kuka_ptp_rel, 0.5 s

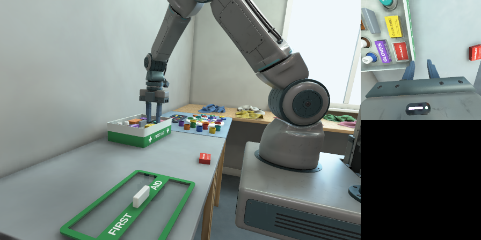R joints -14 36 -40 105 29 51 51, 541 -136 923, -1 1 -100, -100 2 1, 32. Torso joints 506. Base. Camera 169 598 1097, 32 -92 -20, -94 -34 6

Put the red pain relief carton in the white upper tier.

PTP_REL {A1 0.22, A2 0.69, A3 0.19, A4 -0.77, A5 0.13, A6 0.35, A7 0.14}
SET_base({forward -50.8, left -0.1, turn_left -0.65})
